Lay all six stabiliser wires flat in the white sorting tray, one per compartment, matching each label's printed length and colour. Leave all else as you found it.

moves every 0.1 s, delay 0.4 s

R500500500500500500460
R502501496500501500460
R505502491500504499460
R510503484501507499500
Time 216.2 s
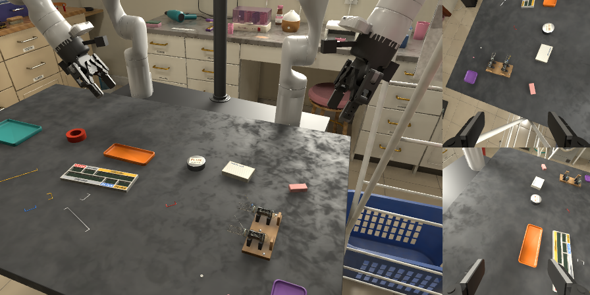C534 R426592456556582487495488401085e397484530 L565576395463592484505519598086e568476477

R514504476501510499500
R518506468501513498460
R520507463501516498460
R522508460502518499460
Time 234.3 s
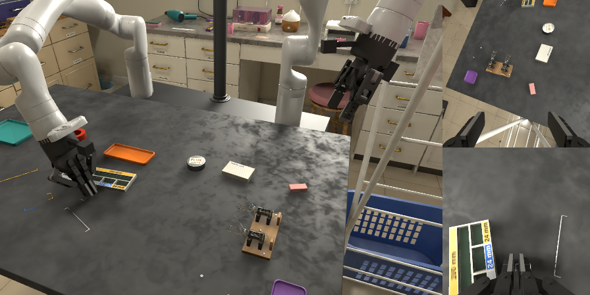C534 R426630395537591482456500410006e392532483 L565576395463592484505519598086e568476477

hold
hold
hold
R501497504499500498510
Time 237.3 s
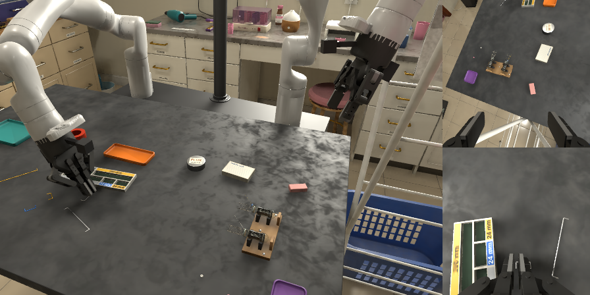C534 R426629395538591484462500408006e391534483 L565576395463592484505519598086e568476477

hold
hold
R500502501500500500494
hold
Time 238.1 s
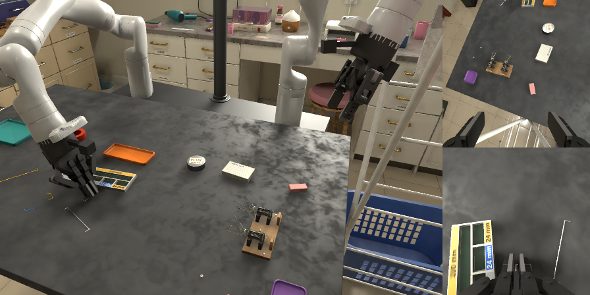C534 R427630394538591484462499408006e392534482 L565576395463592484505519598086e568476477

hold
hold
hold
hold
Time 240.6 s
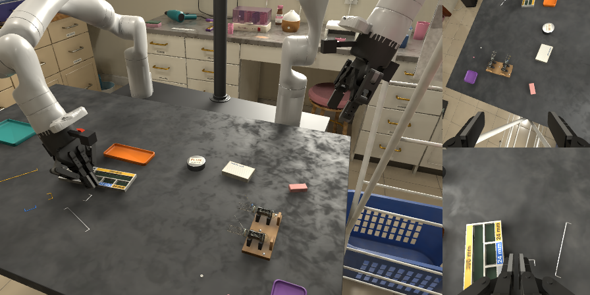C534 R427626396539591485465500406006e391532484 L565576395463592484505519598086e568476477

R500506500
R499504500
R500504500
R502503499
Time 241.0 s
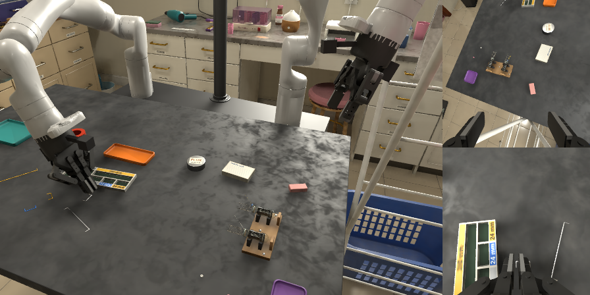C534 R427628395539591485465500406006e391534482 L565576395463592484505519598086e568476477

R504501499
R504501499500500500494
hold
hold
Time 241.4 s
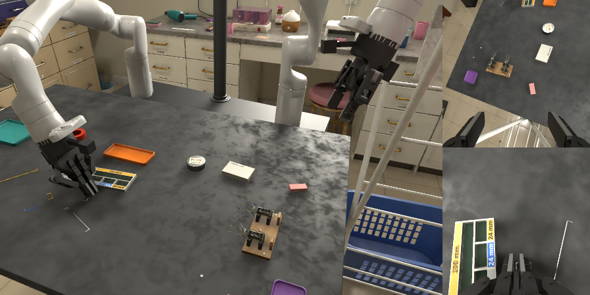C534 R427630395539591485465500406006e391535482 L565576395463592484505519598086e568476477

hold
hold
hold
hold
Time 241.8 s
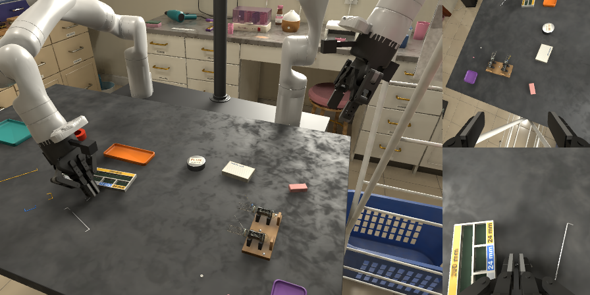C534 R428630394539591485465500406006e392535482 L565576395463592484505519598086e568476477

hold
R500497501
R500492501
R499487501498504498500
R497486503497508496500
R496491506496513495500
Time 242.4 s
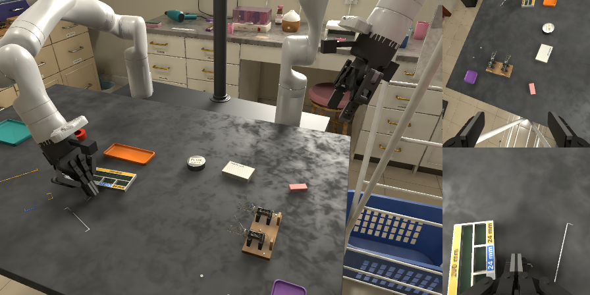C534 R428630394539591485465500406000e392535482 L565576395463592484505519598086e568476477

R496493507495516494500
R496493508495517493500
R495494508496518493500
R496496508496518494500
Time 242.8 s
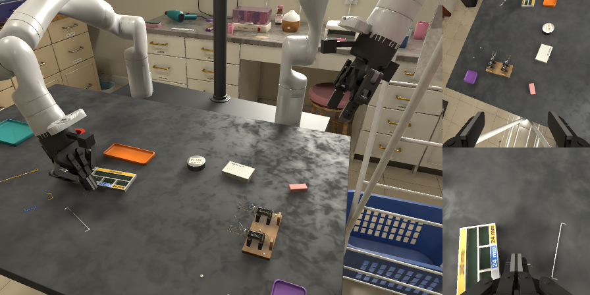C534 R427626395540590481460499408000e389530485 L565576395463592484505519598086e568476477

R496497507496518494500
R496497507497518495500
R496498508497518495500
R497498509497518496500
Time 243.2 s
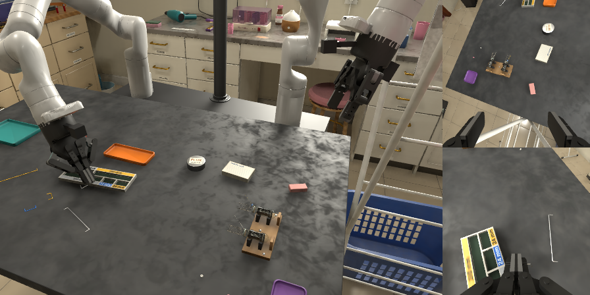C534 R426623398542584465438499422000e383518495 L565576395463592484505519598086e568476477

R495499509497519497500
R497498508497519497500
R497499509497519498500
R497500509497518499500
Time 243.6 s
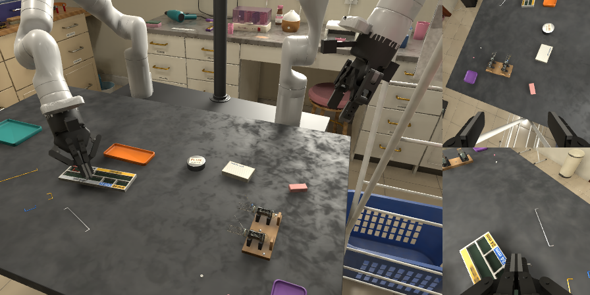C534 R424622402537578450419501442000e381511502 L565576395463592484505519598086e568476477

R497500510496518500500
R496501510496519500500
R497502511495519501500e524495496
R497503511495519502500e532496493
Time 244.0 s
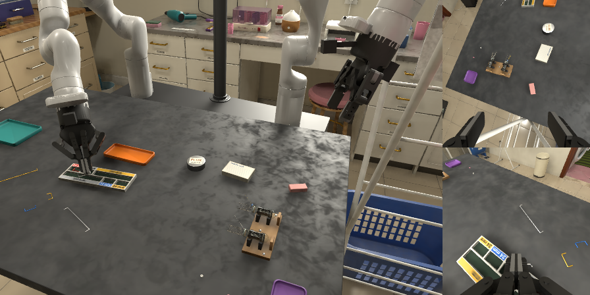C534 R422621405524574438405504468000e384505506 L565576395463592484505519598086e568476477

R497504513495518502500e537498491
R497504511495516503500e533502489
R497506509496513503500e525506488
R499509506498508502500
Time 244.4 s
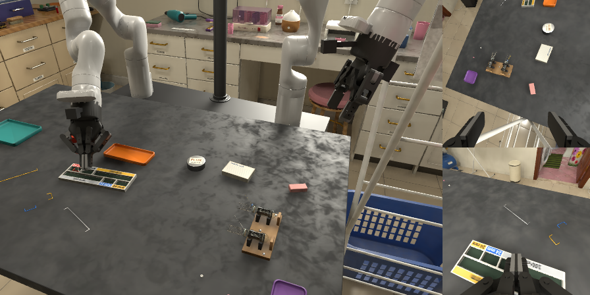C534 R421621410506570429400503495000e392502506 L565576395463592484505519598086e568476477

R500508504498504502500
R500505501499502501500
hold
hold
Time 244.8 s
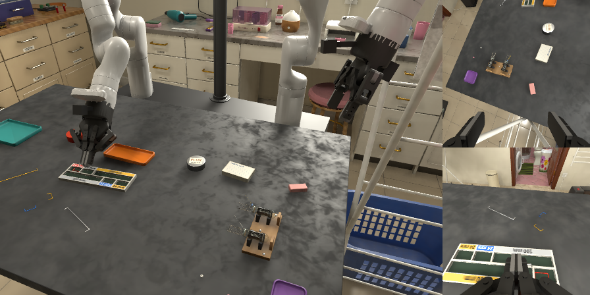C534 R419623415487564425402501518000e404502502 L565576395463592484505519598086e568476477

R500500500
R500500500
R500502500
R500504500500501500500
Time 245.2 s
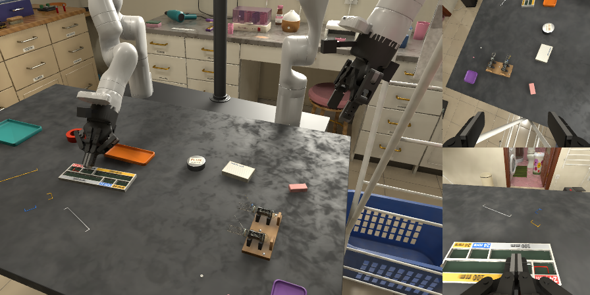C534 R419625416483563424403500522000e406505500 L565576395463592484505519598086e568476477

R500506500
R500504499
R500504500
R500504500500500500510
R499503501
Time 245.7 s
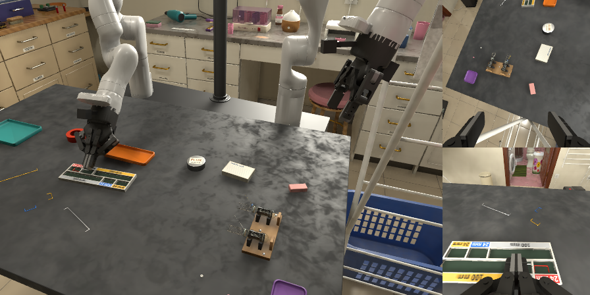C534 R419627416482563424403500523000e407505499 L565576395463592484505519598086e568476477

hold
R499500500
hold
R500500500500500500492
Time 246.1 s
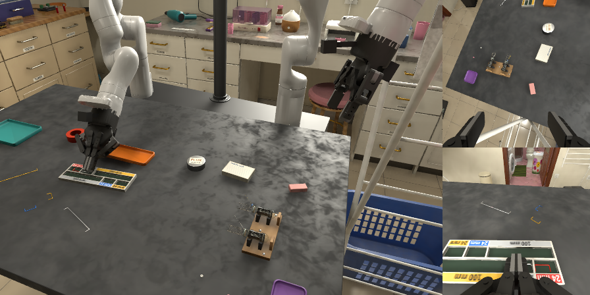C534 R419628416482563424403500523000e407507498 L565576395463592484505519598086e568476477

hold
hold
hold
hold
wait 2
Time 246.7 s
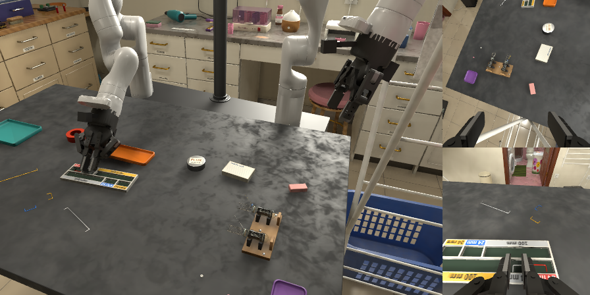C534 R419628416482563424403500523016e406507498 L565576395463592484505519598086e568476477

R500495500
R500490499500499500500
R498486497500496500500
R496487495500493500500
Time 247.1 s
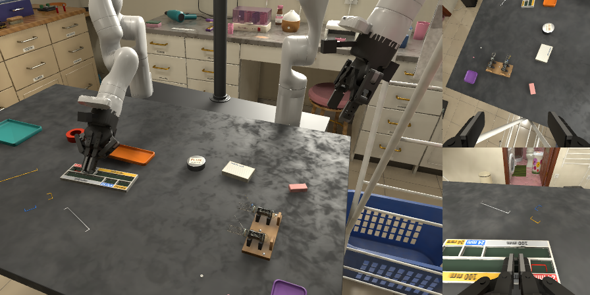C534 R419628416482563424403500523006e406507498 L565576395463592484505519598086e568476477

R494488491501487500500
R494491488502483499500
R490492486502482499500
R492495486503481499500
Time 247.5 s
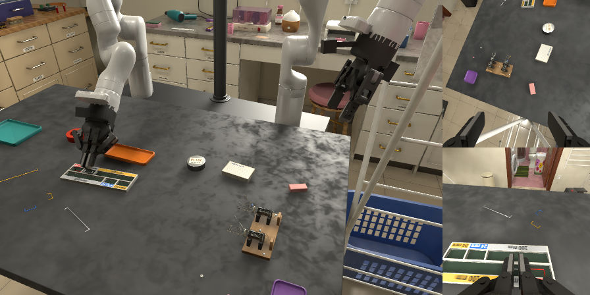C534 R418624415485563424402500519006e406504500 L565576395463592484505519598086e568476477

R491498486504483500500
R490499486504484500500
R492499485505485500500
R490500485506487501500
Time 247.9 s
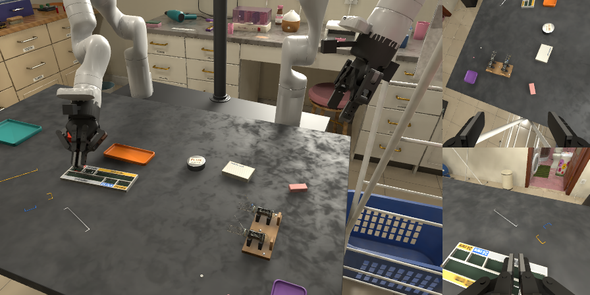C534 R415620410504565424400500495006e392502506 L565576395463592484505519598086e568476477

R493501485506487501500
R492502485507489502500
R491503485508490503500e506510487
R495503484509490503500e512511483
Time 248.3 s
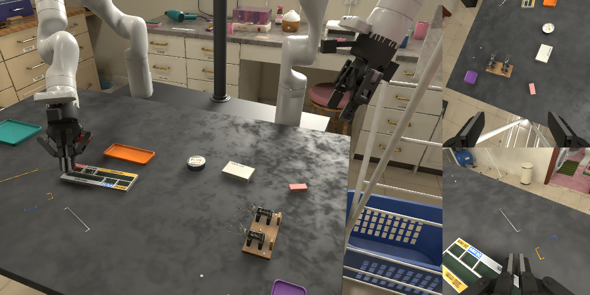C534 R411620403519570432404499472006e378506509 L565576395463592484505519598086e568476477

R493505485509492504500e515513480
R493505484509494505500e517516478
R494507485510495506500
R494509486510496506500
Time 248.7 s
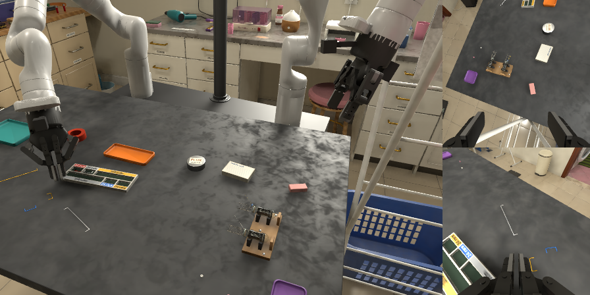C534 R408621397527578444410500457006e376510505 L565576395463592484505519598086e568476477

R496510490508497505500
R498510494505499504500
R499507496502500502500
hold
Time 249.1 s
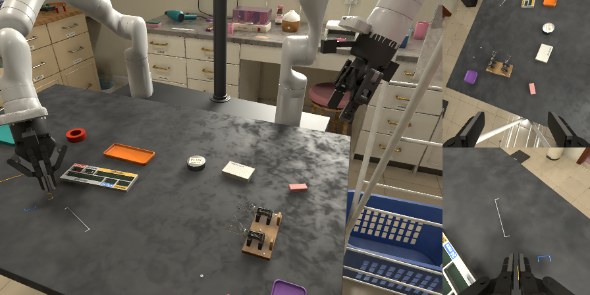C534 R405623390525587458414500448006e383517495 L565576395464592484505519598086e568476477

hold
R500499500500500500500
hold
hold
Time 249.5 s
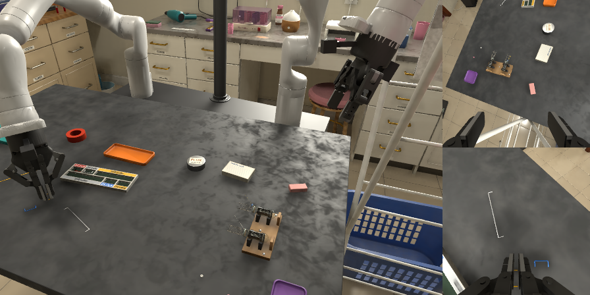C534 R404627388522591465415500447006e388524489 L565576395463592484505519598086e568476477

R495502497
R490503494
R486505492
R487505492
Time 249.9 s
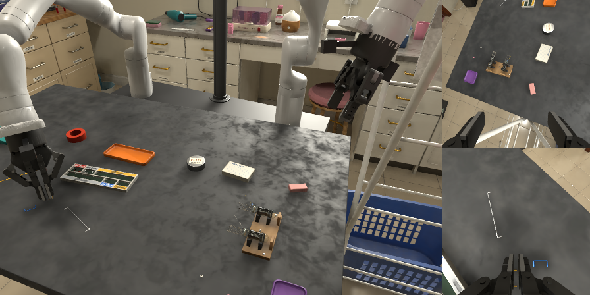C534 R404627388522591465415500447006e388525489 L565576395463592484505519598086e568476477

R492504494
R496504497
R499503499
R499504499
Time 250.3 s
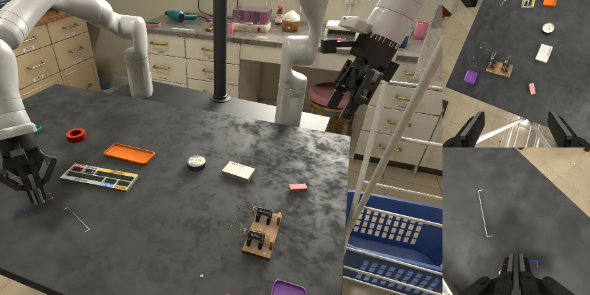C534 R399628385522591465415500447006e386528487 L565576395463592484505519598086e568476477

R501503498
R502501497
hold
hold
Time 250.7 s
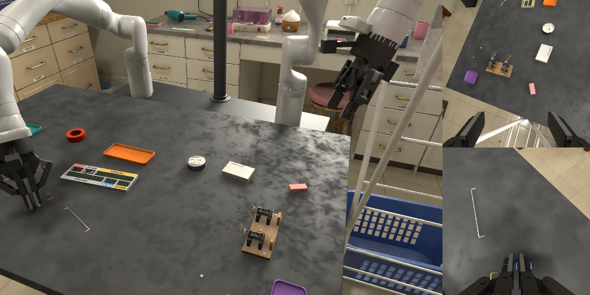C534 R398630384522591465415500447006e385531486 L565576395463592484505519598086e568476477

hold
R501502499
hold
R502502499
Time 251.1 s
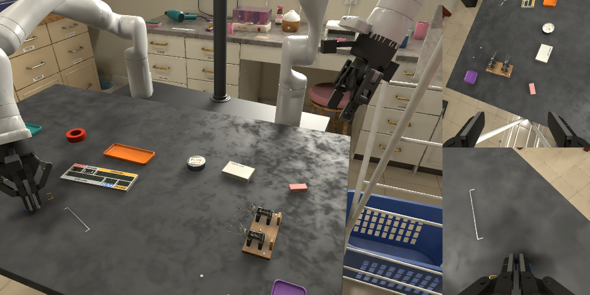C534 R398630383522591465415500447006e385532485 L565576395463592484505519598086e568476477

hold
hold
hold
hold
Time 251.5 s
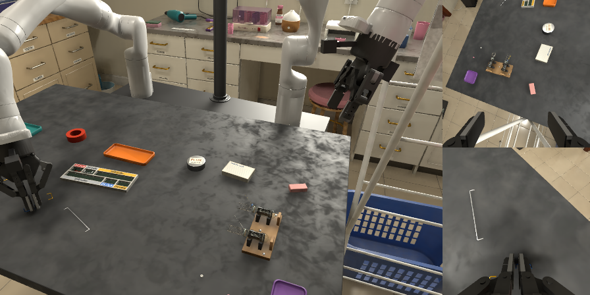C534 R398630382522591465415500447006e385532485 L565576395463592484505519598086e568476477

R501502500500500500494
hold
hold
hold
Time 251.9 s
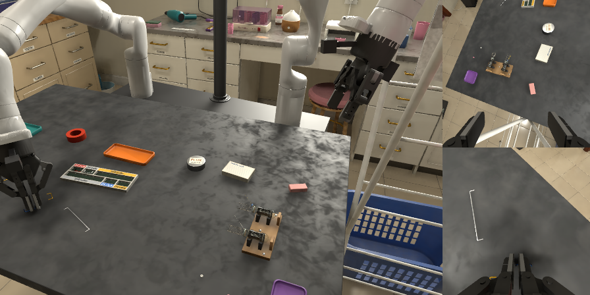C534 R398630382522591465415500447006e386532485 L565576395463592484505519598086e568476477

hold
hold
hold
hold
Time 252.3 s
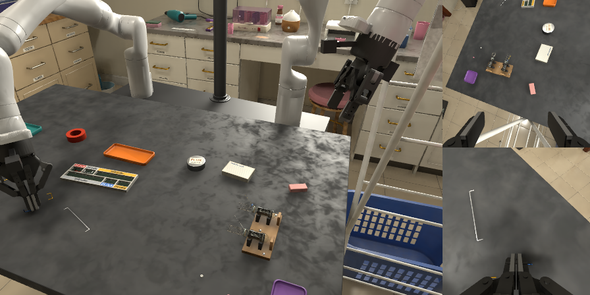C534 R398630382522591464415499447001e386532485 L565576395463592484505519598086e568476477

R500497500
R501492501500500499500
R503486502497501497500
R506485504493503495500
R510490507491505493500
R512494509490507491500
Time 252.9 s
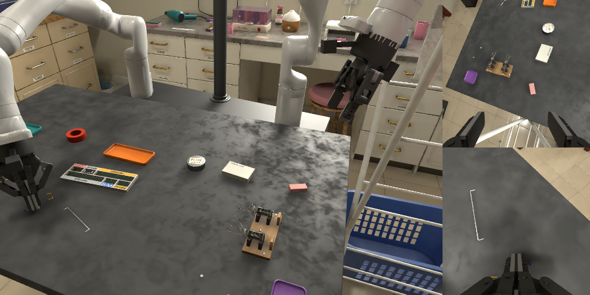C534 R399630383522591465415500447000e386532485 L565576395463592484505519598086e568476477

R513493510490508491500
R513494510491509492500
R515496510492510493500
R515497511493511494500
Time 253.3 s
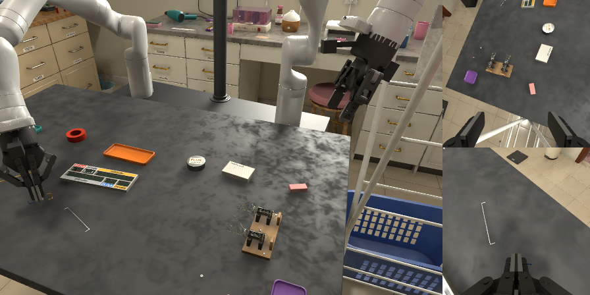C534 R402625385527585455413502451000e382524491 L565576395463592484505519598086e568476477

R515497511493512494500
R516498510494512495500
R517499510495512497500
R518499511495513498500
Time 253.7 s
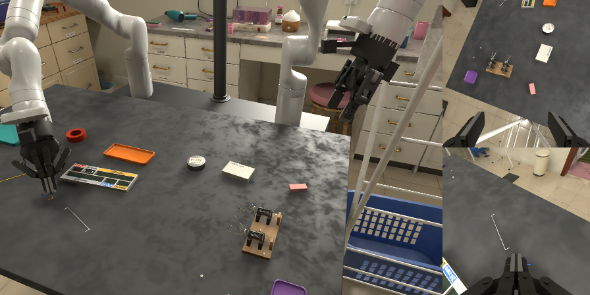C534 R408622389529575440407507464000e375517499 L565576395463592484505519598086e568476477

R520500512496514500500
R522501512496515502500e552484492
R524501513496515503500e565484490
R524501513495515504500e570488491
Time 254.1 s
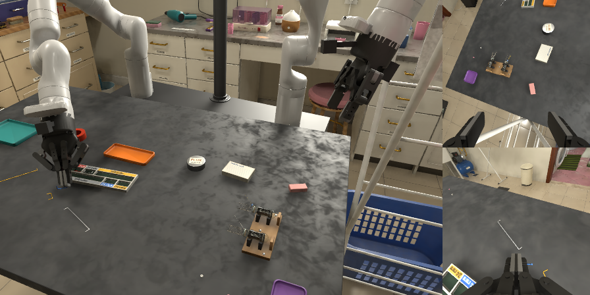C534 R415621394521567429402511481000e375513503 L565576395463592484505519598086e568476477

R525502513495514505500e574493492
R526504513496513506500e572499493
R524506512497512507500
R517508509498508506500
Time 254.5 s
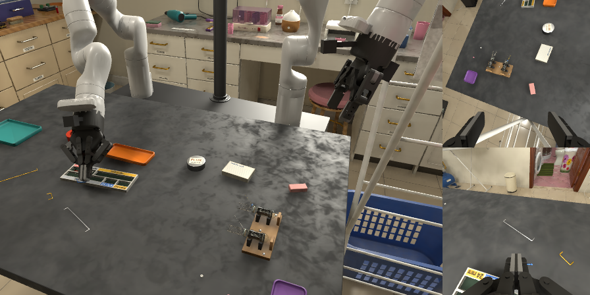C534 R425622400504563422400509502000e393508500 L565576395463592484505519598086e568476477

R512509506499505504500
R505506502
hold
R500501500500500500500
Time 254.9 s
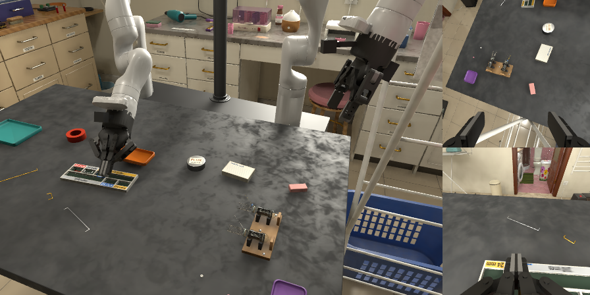C534 R435623405486558419402502519000e421507497 L565576395463592484505519598086e568476477

hold
hold
R500502500498500500500
R501505500496500501500
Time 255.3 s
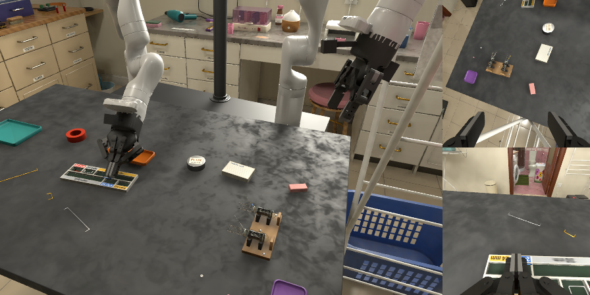C534 R437625406482556419402500522000e429509496 L565576395463592484505519598086e568476477

R501506500
R501504499498500500500
R500504499
R500506501500500500510
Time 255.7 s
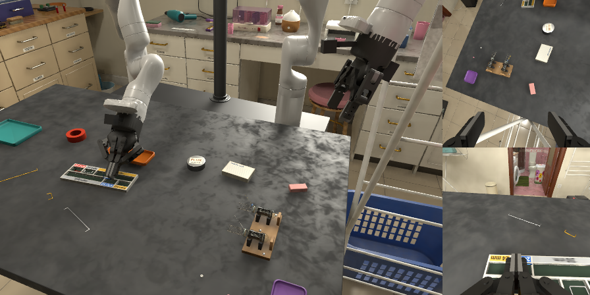C534 R437626406482555418402500522000e429510495 L565576395463592484505519598086e568476477

R499503500
R499500500
hold
R499500500500500500505
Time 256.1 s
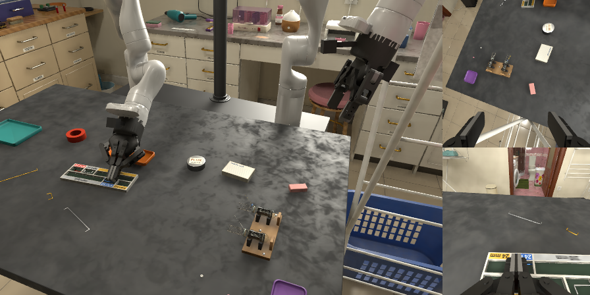C534 R437628406481553417402500522000e430513493 L565576395463592484505519598086e568476477

R500500500500500500494
hold
hold
hold
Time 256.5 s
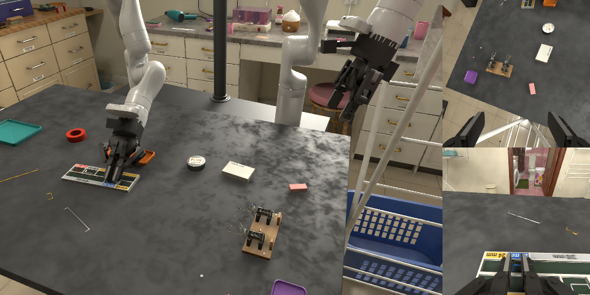C534 R437629406481553417402500522016e429514492 L565576395463592484505519598086e568476477

R500496500
R500490499
R501484492499502500500
R502482484497506500500
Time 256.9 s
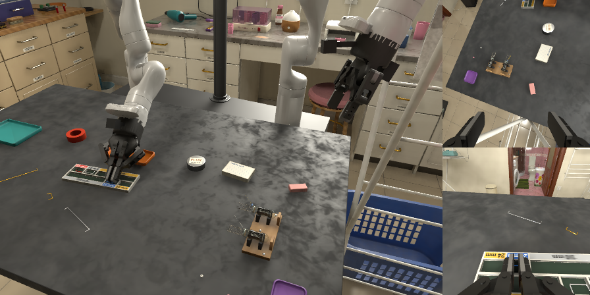C534 R437629406481553417402500522006e429513492 L565576395463592484505519598086e568476477

R503485472495510502500e514510494
R503490462494513502500e514524484
R503498459496514502500e519531482
R505499461497514502500e523533483
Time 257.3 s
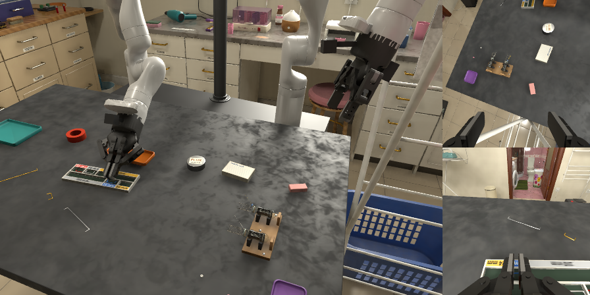C534 R437624404479552417403500524006e430511494 L565576395463592484505519598086e568476477

R504501463497513502500
R503504468498511501500
R502505471499510500500
R502504473499509500500
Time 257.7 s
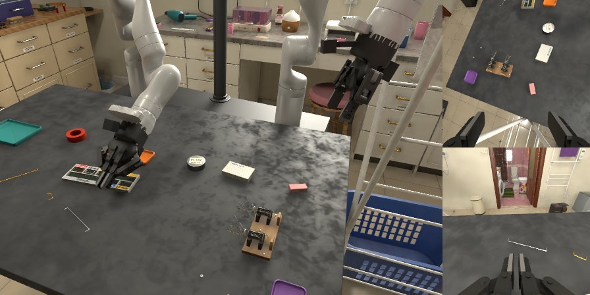C534 R438620388463545419409500542006e437519489 L565576395464592484505519598086e568476477

R503506475500508500500
R503509478500507500500
R501509480500506500500
R501510486500504500500
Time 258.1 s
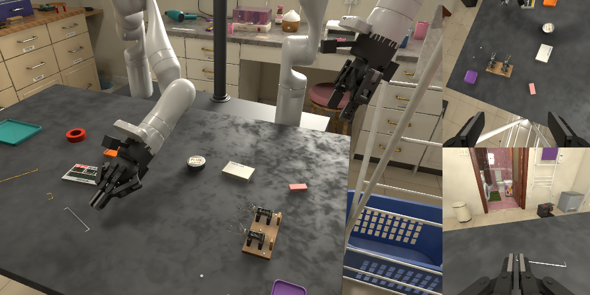C534 R440621374449543426418500557006e444534483 L565576395464592484505519598086e568476477

R501508492500502500500
R501505497
hold
R499499500499500500500
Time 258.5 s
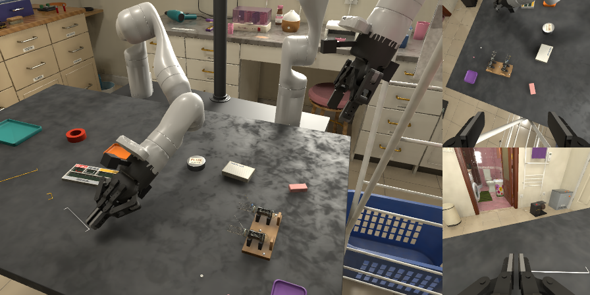C534 R440625364441544432424500565006e449552478 L565576395464592484505519598086e568476477

hold
hold
R496501503
R492503508
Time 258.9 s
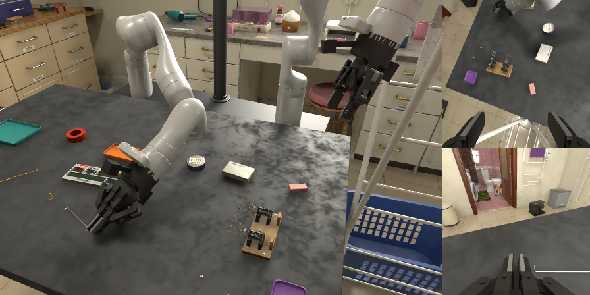C534 R441627363441544433425500566006e451557477 L565576395463592484505519598086e568476477

R487504510
R488505510
R492504507
R496504504
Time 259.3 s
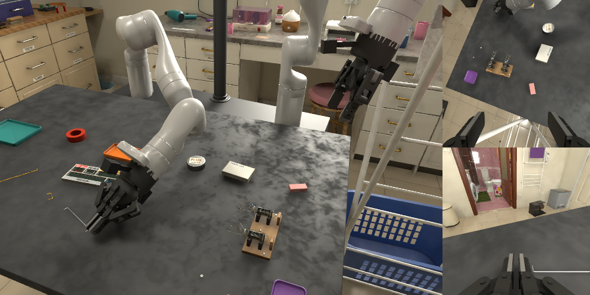C534 R440627364441544432425500566006e450556477 L565576395463592484505519598086e568476477

R498504502
R499503501
R502503502
R504502504
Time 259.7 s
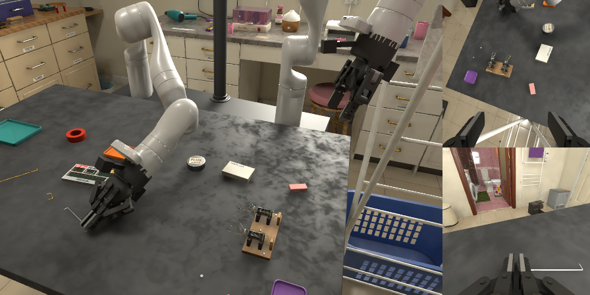C534 R436629368441544432425500566006e447551477 L565576395463592484505519598086e568476477

hold
R502502502
hold
hold
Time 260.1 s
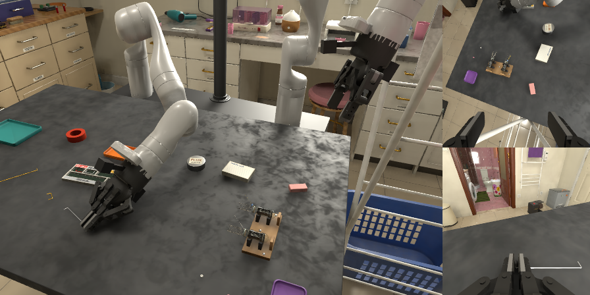C534 R435630369441543432425500566006e447551477 L565576395463592484505519598086e568476477

R500502500501500500494
hold
hold
hold
